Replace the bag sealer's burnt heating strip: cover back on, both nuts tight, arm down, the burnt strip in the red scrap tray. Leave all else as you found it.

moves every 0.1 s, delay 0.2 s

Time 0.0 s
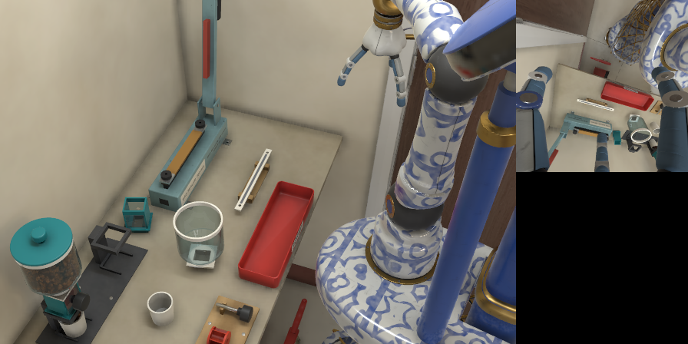C544 R567714546501600500449501414142t500418647i571541647m429541647e579649466

hold
B504496500
B513487500
B522478500
B525475500
B519481500
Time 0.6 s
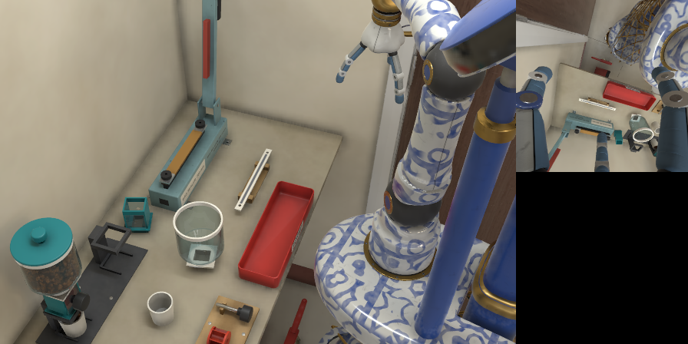C544 R566713550501600500449501414142t500418647i571541647m429541647e578649469

B508492500
hold
hold
hold
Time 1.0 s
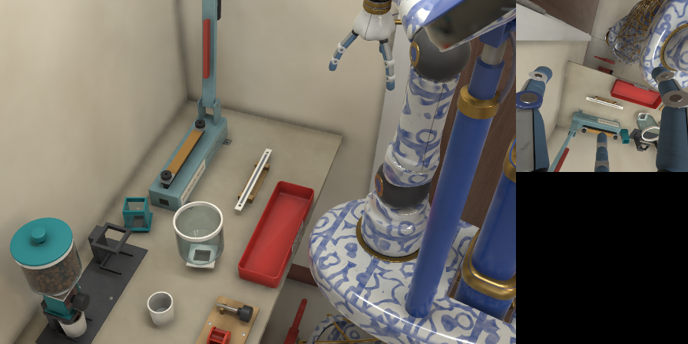C544 R563714560501600500449500414142t500418647i571541647m429541647e576649480

hold
hold
hold
R499500500500501500500
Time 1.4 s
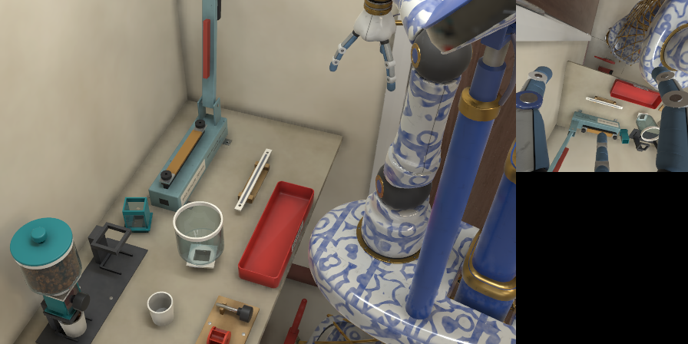C544 R563714559501600500449501414142t500418647i571541647m429541647e576649479

R493503499500507500500t500506500i495497500m505497500
R484508497500515500500t500512500i490494500m510494500
R473513496500525500500i490494500m510494500
R464517495500535500500t500509499i491495499m509495499
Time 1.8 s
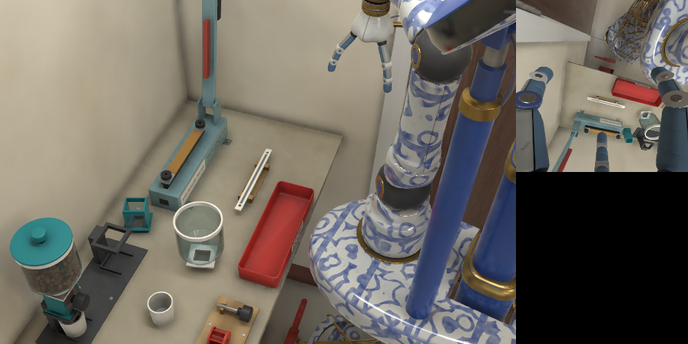C544 R561715559501600500442501418141t500421647i568539647m432539647e576649479

R457521493500542500500t500506500i491495500m509495500
R452522493500546501500t500506500i490495500m510495500
R451523493500547501500t500506500i490494500m510494500
R451524492500548501500t500507500i490494500m510494500
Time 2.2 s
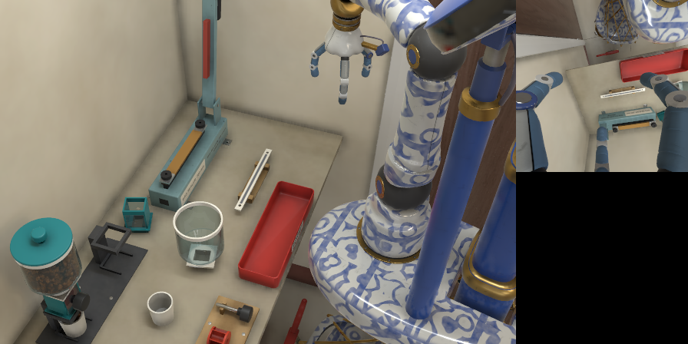C544 R545723556502600500408502460114t500433647i556532647m444532647e574649481

R451524492500548501500t500507500i490494500m510494500
R451523492500548501500t500508500i490494500m510494500
R451523492500548501500t500508500i490494500m510494500
R451524492500548501500t500509500i490494500m510494500
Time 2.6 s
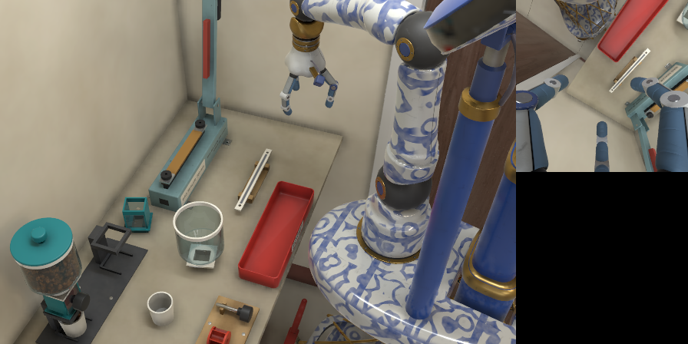C544 R524733553502600500405501531091t500441647i544526647m456525647e570649489

R451524493500548501500t500509500i489494500m511494500
R451524493500548501500t500509500i489494500m511494500
R451524493500548501500t500512500i490495500m510495500
R450524493500547501500t500512500i495497500m505497500
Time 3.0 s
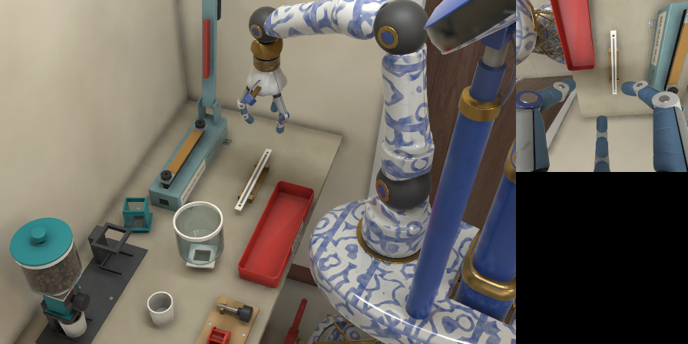C544 R502743549502600500449501586066t500452647i533519647m467519647e563651501

R450524493500548501500t500512500i497498500m503498500e467517524
R451524493501548500500t500503499i498498499m502498499
R452524493501548500500t500508497i487492495m513492495
R451524493501548501500t500502500i499500500m501500500
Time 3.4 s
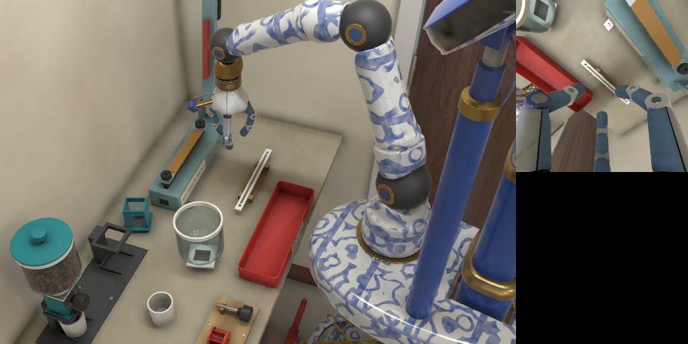C544 R481754546501600499519500598046t500466647i525515647m474515647e549658513

R451524493501548501500t500503501
R451523493501547501500t500502501
R454522494501544501500t500503499i497498499m503498499
R460520495501539500500t500502500i501500500m499501500
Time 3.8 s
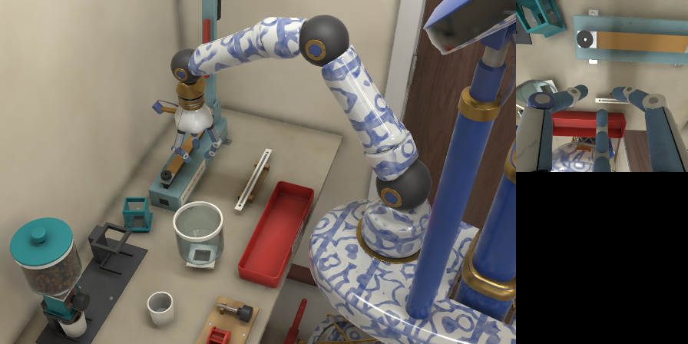C544 R460764542501600499579500561039t500469646i522513646m478513646e531668516

R470515496501529500500
R479509497501520501500
R490504500501511501500e494507501
R497501501
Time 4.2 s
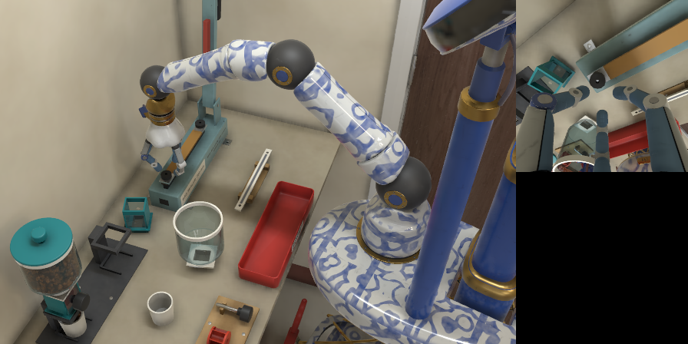C544 R444772539501600500599499514039t500471646i523513646m477514646e516680514

R500500501500500501500m499500500
hold
hold
R498507504t500502500i499499500m502499500
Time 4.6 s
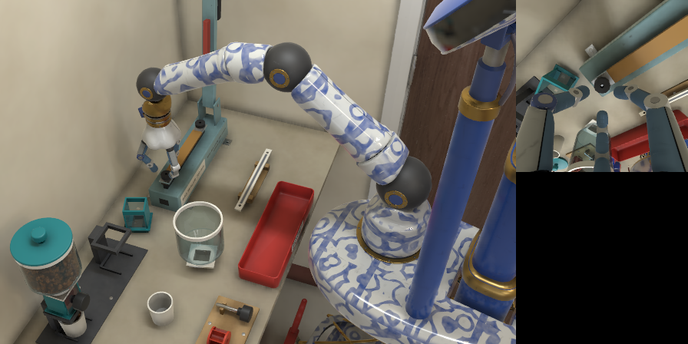C544 R442773539500600500600500508040t500471646i524514646m476514646e514681514

R497514507t500505499i494497498m506496498
R497517506t500502500i499500500m501499500
R499515503t500505499i493496498m506496498
R500510501t500499501i502501501m498501501
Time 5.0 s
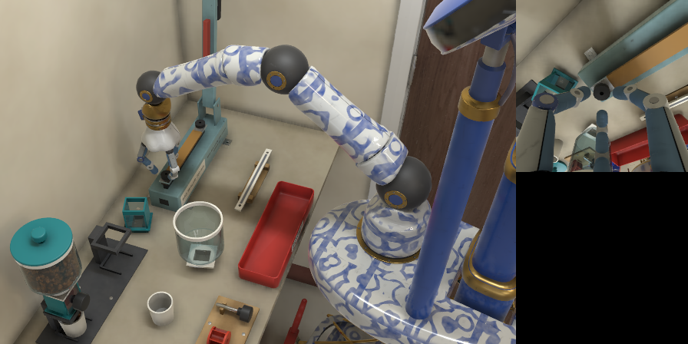C544 R441777541500600500600500508034t500474646i521512646m478513646e513683515

R500503500
hold
hold
hold
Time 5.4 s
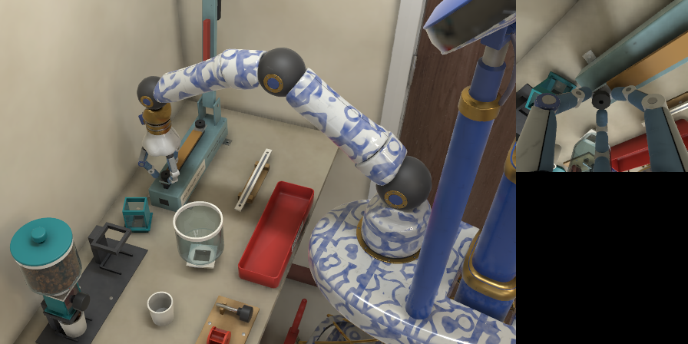C544 R441780541500600500600500508034t500474647i521512646m478512646e511686516

Rt500503499i498499500m502499500
Rt500506500i496498500m504498500
hold
Rt500505500i496498500m504498500
Ri496498500m504498500
R500500500500496500500t500500499i496498500m504498500
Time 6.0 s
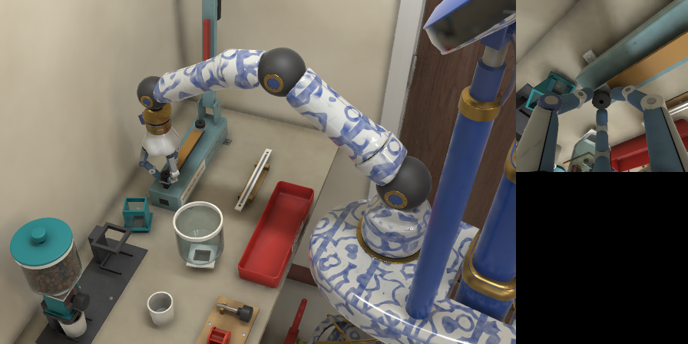C544 R441780541500600500600500508029t500479647i519512646m480511646e511685516

R501500500500476500500i496497500m499500500
R501500500500453500500t500505498i495497497m506497497
R500500500500443500500t500514494i487491492m515492492
R500500499500442500500t500521491i480487487m522487487
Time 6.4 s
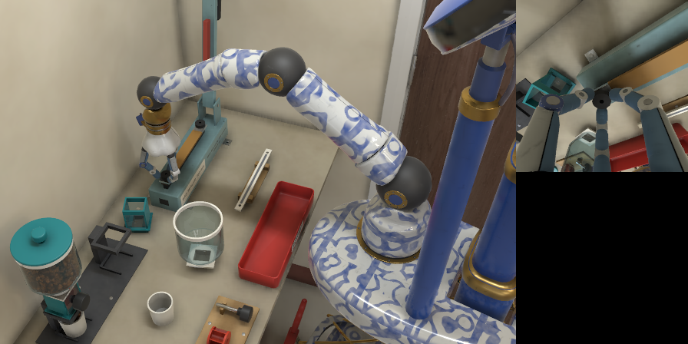C544 R441780541500600500597500524026t500479647i517511647m481510647e512686517

R501500499500442500500t500521490i479485486m523487486e506503515
R501500500500441500500
R501499500499441500500t500519491m521487487
R501499500499441500500
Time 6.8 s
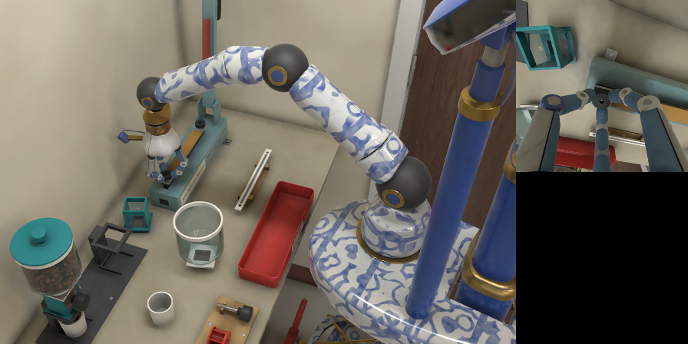C544 R441780541500600500545499589021t500481646i515510646m484510646e514687522

R501500500499441500500
R501500500500442501500
R501500500500442501500e506506514
R501500500500441500500
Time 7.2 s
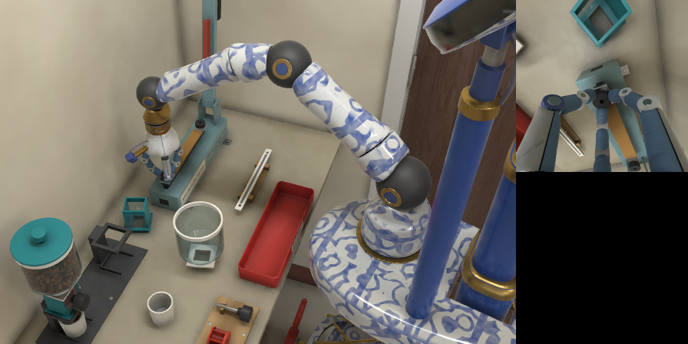C544 R441780541500600500458500591021t500481646i515510646m484510646e515689527

R501500500500441500500
R501500500500442500500
R501500500499442500500i480484486m520485487
R501500500499441500500e504510513
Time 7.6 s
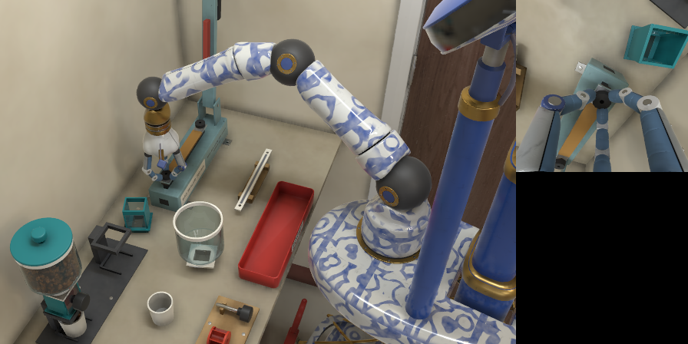C544 R441780541500600500403500525021t500482646i515510646m484510646e517691533

R501500500500441500500
R501500501500442500500
R501501500500442501500
R501501500500441501500e504511511
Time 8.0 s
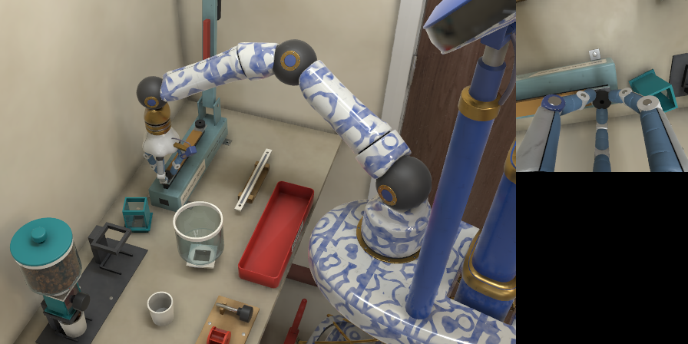C544 R441780541500600500419500441021t500482646i515510646m484509646e519695537

R501501500500441500500
R501500500499441500500
R501501500499441500500
R501501500500442500500
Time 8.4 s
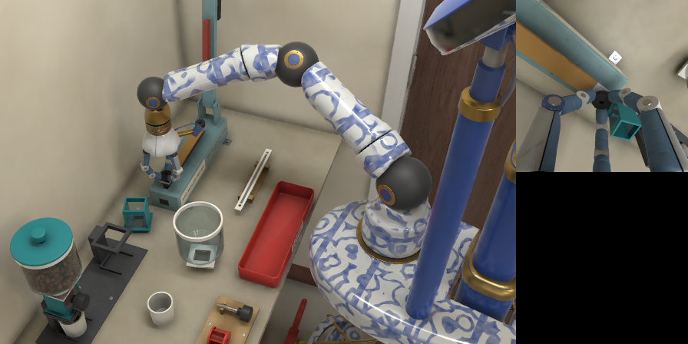C544 R441780541500600500494500400021t500481646i514510646m483509646e520699541

R501501500500442501500e502511509
R501501500499445500500t500519490i482483486m522487486
R501501500499466500500
R501501499500488500500
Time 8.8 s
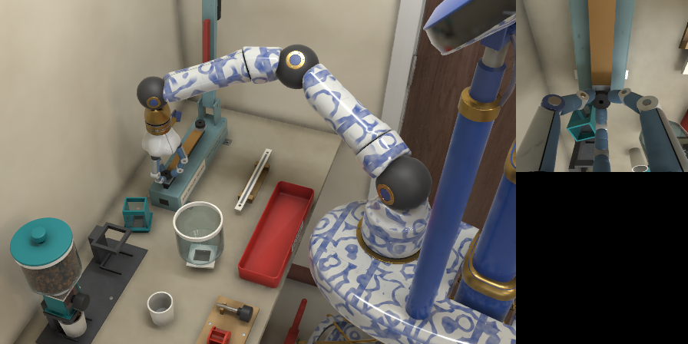C544 R441780541500600500573500432021t500481647i514510646m483508646e521703545

hold
R500501500
Ri482485487m521488487
Rt500515493i486488491m516490491
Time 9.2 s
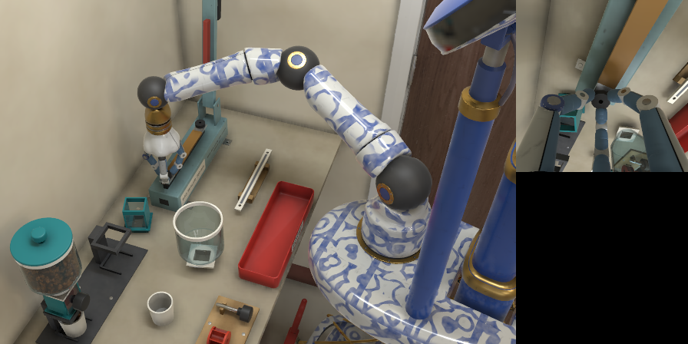C544 R441780541500600500591500458021t500480647i515509645m484508645e521704546

Rt500505498i495496497m506496497
R501501500500500500500t500499500i501500500m499500500
Rt500499500i501500500
R500501500500505499500t500498500i502501500m499501500
R499500500500525499500t500498500i502501500m499501500
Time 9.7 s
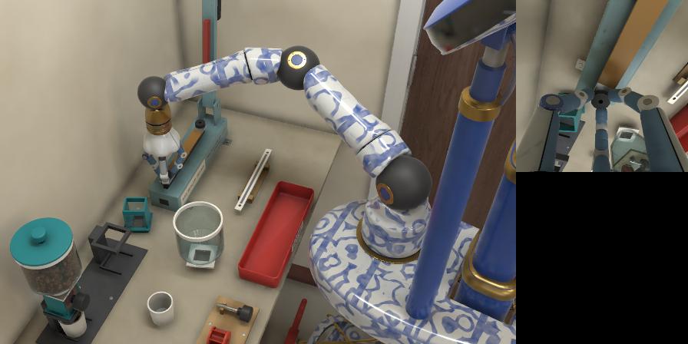C544 R441780541500600500591500458024t500479647i516509646m482509646e521704546

R499499500500547500500t500497500i503502500m497502500e498494496
R499499500500557500500t500497500i503502500m496501500
R500500500500559499500i502501500
R500499500500559499500i502501500m499501500
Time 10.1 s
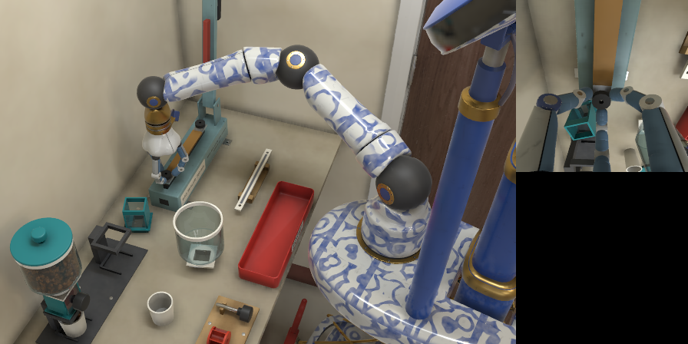C544 R441780541500600500561500421029t500476647i518511646m480511646e521703544

R500499500501559500500i502501501e498491493
R500499500501558500500
R500500500500558499500m500501501
R500500500500559499500
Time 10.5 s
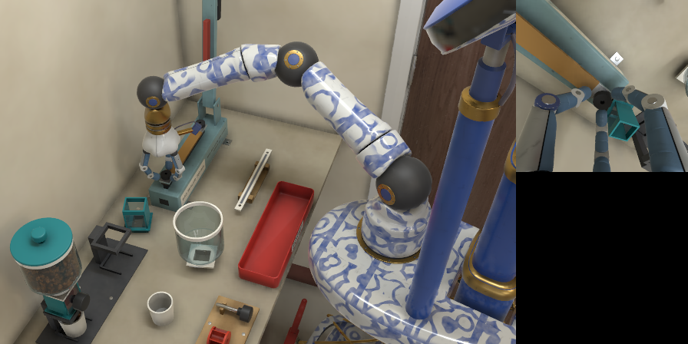C544 R441780541500600500477500403034t500474647i521512646m478512646e520699541

R500500500500559500500i501500500e498493493
R500499500500558500500
R500500500500558500500
R500500500500559500500
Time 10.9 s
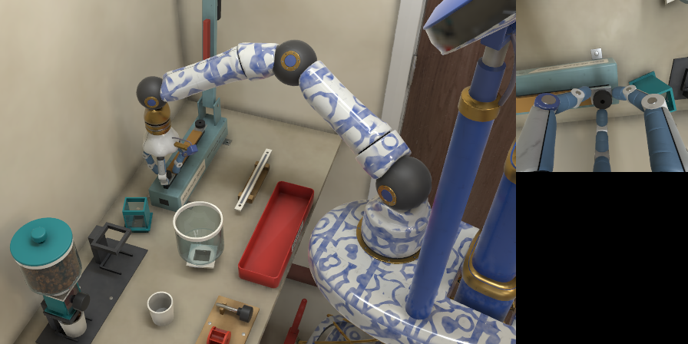C544 R441780541500600500410500456035t500474647i522512647m478513647e519695537

R501499500500559500500
R500499500500559499500e497494490
R500500500500558499500
R500500500500558500500
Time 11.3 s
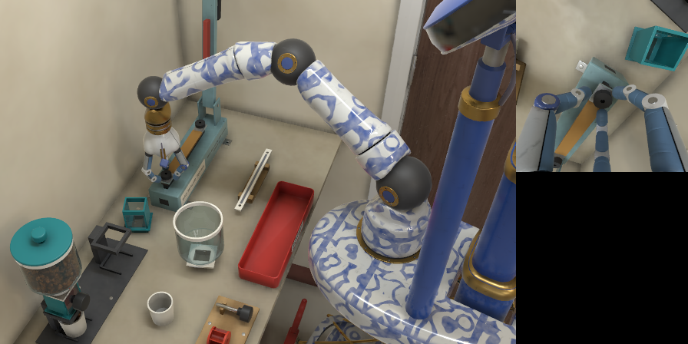C544 R441780541500600500409500542035t500474647i522512647m478513647e517691532

R500499500500558500500
R500500500500558500500
R500500500500559500500e496496490
R501499500500559499500
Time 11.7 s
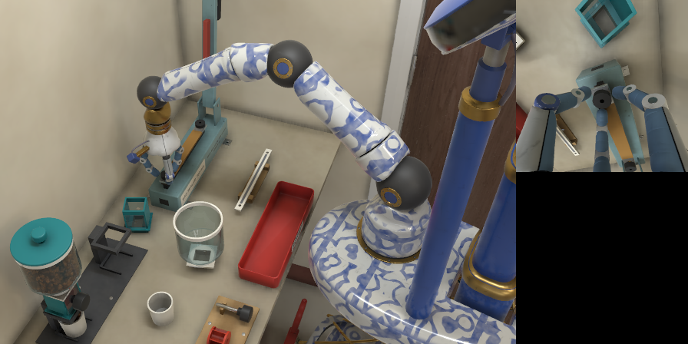C544 R441780541500600500474500597035t500474647i522512647m478513647e515689527

R500500500500558499500
R500500499501558500500
R500499500501558500500
R500499500500559500500e496498490
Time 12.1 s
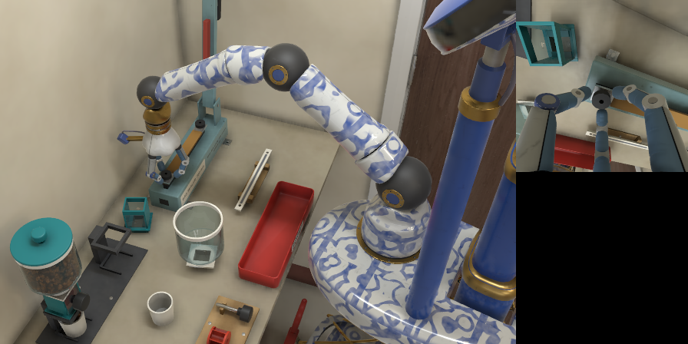C544 R441780541500600500559500581035t500474647i522512647m478513647e513687522

R500500500500555500500
R501500500500534499500
hold
R500500501500501500500
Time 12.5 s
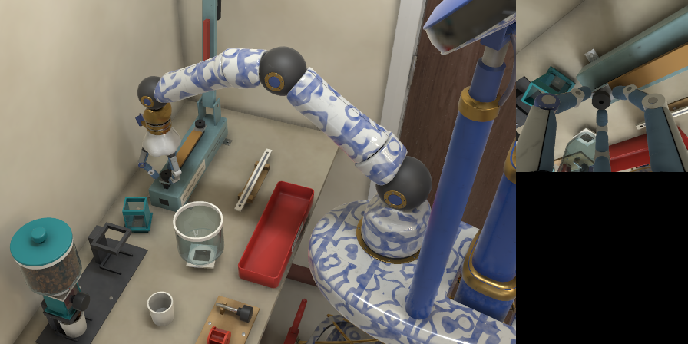C544 R441780541500600500599500512035t500474647i522512647m478513647e512686517

hold
Rt500503500i497499500m503498500
Rt500506500i495498500m505497500
hold
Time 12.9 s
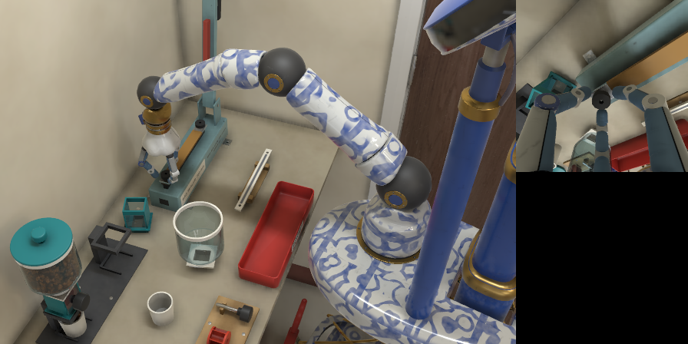C544 R441780541500600500600500509035t500474647i522512647m478513647e511686516

R500500500t500506500i495497500m505497500
Rt500501500i495497500m501499500
hold
R500501500500496500500t500505498i496497498m506496497
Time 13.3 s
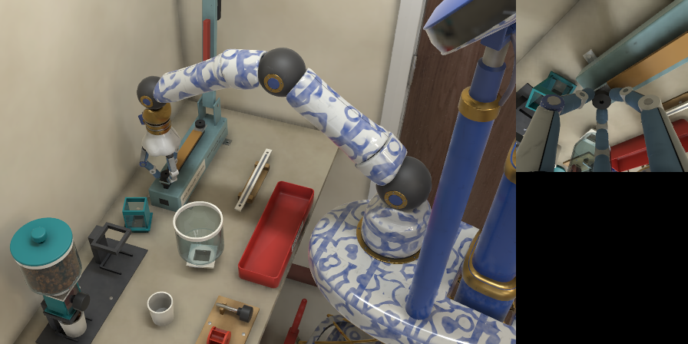C544 R441780541500600500600500509025t500480647i517510647m482510648e511686516

R500501500500476500500t500510496i490494495m513493494
R500500500500454500500t500512495i488493493m516491492
R500500500500444500500t500512495i487492493
R501500500500441500500t500513494i486491492m517491491e506502515
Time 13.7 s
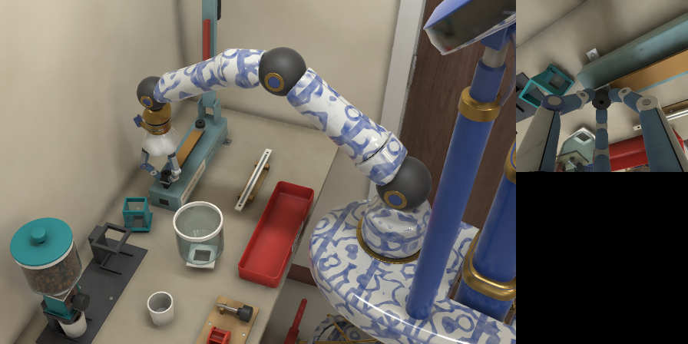C544 R441780541500600500594500533023t500481647i516510647m483509647e512686517

R501500500500441501500t500515493i485490491m519490490
R501500500499441501500i483490490
R501500500500442500500
R500500500500442500500
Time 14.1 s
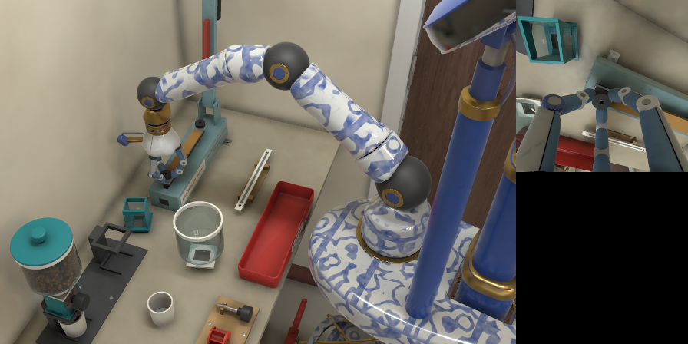C544 R441780541500600500534500594021t500481647i516509647m484509647e514687523

R500500500500441500500
R501500500500441500500e505508515
R501500500499442500500
R501500501499442500500
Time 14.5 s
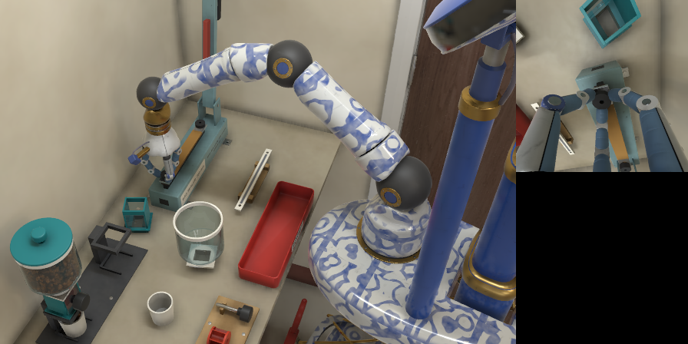C544 R441780541500600501449500586021t500481647i516509647m484509647e515689527

R500500500500441500500
R501500500500441500500
R501500500499442500500
R500500501499441500500e504511513
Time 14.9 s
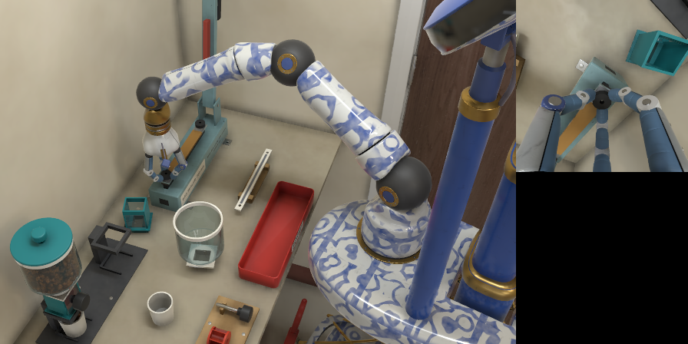C544 R441780541500600500401500515021t500481646i516509647m484510647e517692533

R500500501500441501500
R500500500500442501500
R500500500500442500500i482489489m517489490
R500500500500441500500
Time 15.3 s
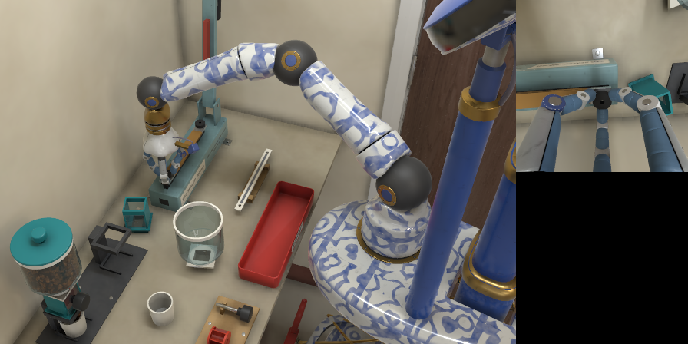C544 R441780541500600500426500433021t500482646i516510647m484510647e519695538

R500500500499441500500e503512510
R500500500499441500500
R500500500500441501500
R500500500500442501500
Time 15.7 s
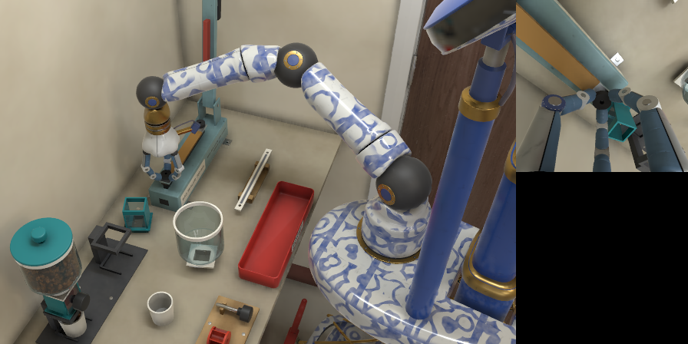C544 R441780541501600500505500400021t500482646i516510646m483509647e520699541

R500500500500442500500e502511507
R500500500500445500500
R500500500499466501500
R500500500499488500500
